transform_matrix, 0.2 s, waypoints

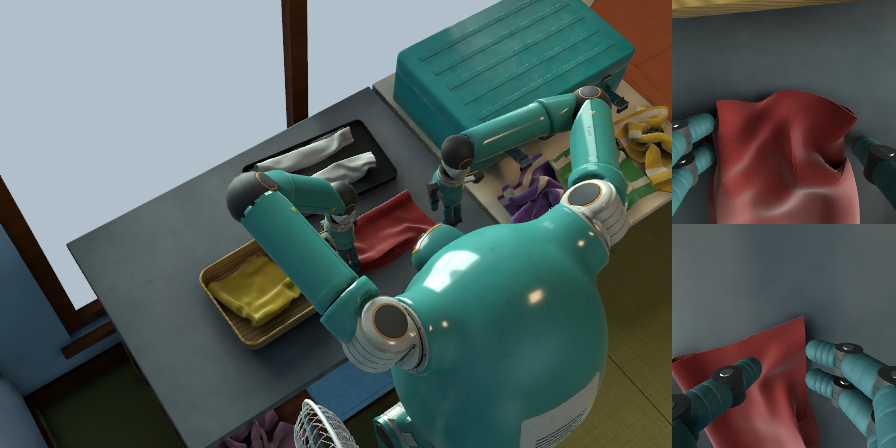R 328 -153 851, 1 4 -100, -99 16 0, 31, tips 0 -25 145, 12 23 146, -12 23 146. L 383 87 798, -1 0 -100, 100 -6 -1, 96, tips 0 57 146, 12 -56 147, -12 -55 147. Base. Camera -393 620 2466, 43 -29 -85, -53 -85 2
right matrix: -0.156 -0.988 0.006 0.328 -0.987 0.156 0.040 -0.153 -0.040 0.000 -0.999 0.851; gripper: 0.031; thumb: 0.000 -0.025 0.145; index: 0.012 0.023 0.146; middle: -0.012 0.023 0.146
left matrix: 0.063 0.998 -0.007 0.383 0.998 -0.063 0.000 0.087 0.000 -0.007 -1.000 0.798; gripper: 0.096; thumb: 0.000 0.057 0.146; index: 0.012 -0.056 0.147; middle: -0.012 -0.055 0.147
base: 0.000 0.000 0.000

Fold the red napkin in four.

right matrix: -0.156 -0.988 0.006 0.328 -0.987 0.156 0.040 -0.154 -0.040 0.000 -0.999 0.851; index: 0.012 0.024 0.146
left matrix: 0.072 0.997 -0.008 0.384 0.997 -0.072 0.000 0.087 0.000 -0.008 -1.000 0.803; thumb: 0.000 0.058 0.146; index: 0.012 -0.057 0.146; middle: -0.012 -0.056 0.147
